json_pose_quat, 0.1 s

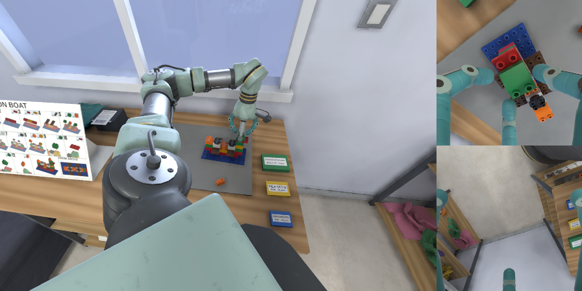R 426 -153 382, 0 0 -100, 0 100 0, 142, tips 0 -82 147, 71 41 147, -71 41 147. L 412 476 133, -9 -2 -100, -67 -74 8, 47, tips 0 38 144, 25 -14 142, -24 -14 142. Base. Head 59 46. Camera 67 71 611, 35 60 -72, 86 -51 0
{"right": {"position": [0.426, -0.153, 0.382], "rotation": [0.001, 0.000, -1.000, 0.000], "gripper": 0.142, "thumb": [0.000, -0.082, 0.147], "index": [0.071, 0.041, 0.147], "middle": [-0.071, 0.041, 0.147]}, "left": {"position": [0.412, 0.476, 0.133], "rotation": [0.025, 0.931, -0.361, -0.039], "gripper": 0.047, "thumb": [0.000, 0.038, 0.144], "index": [0.025, -0.014, 0.142], "middle": [-0.024, -0.014, 0.142]}, "base": [0.000, 0.000, 0.000], "head": [1.035, 0.802]}

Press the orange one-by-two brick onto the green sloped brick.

{"left": {"position": [0.407, 0.473, 0.158], "rotation": [0.026, 0.932, -0.359, -0.039], "gripper": 0.046, "thumb": [0.000, 0.029, 0.133], "index": [0.025, -0.014, 0.133], "middle": [-0.025, -0.014, 0.133]}}
